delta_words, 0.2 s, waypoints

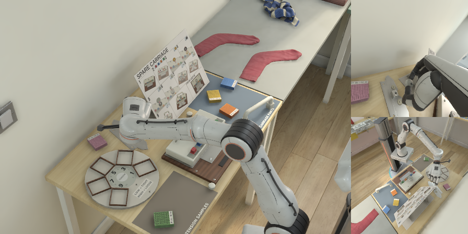R -163 1287 1296, -7 92 39, 5 -38 92, 11, tips 24 44 154, 26 88 156, 9 64 89, -15 61 80, -31 59 72. Base. Camera 1391, 1 70 72, 100 -1 0

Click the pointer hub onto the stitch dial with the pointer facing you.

R right 46 up 3 near 7 tipaway 2 cw 5 tipleft 5 close 11t501506498i501494498m500500500r500500500l501499500 B500501500
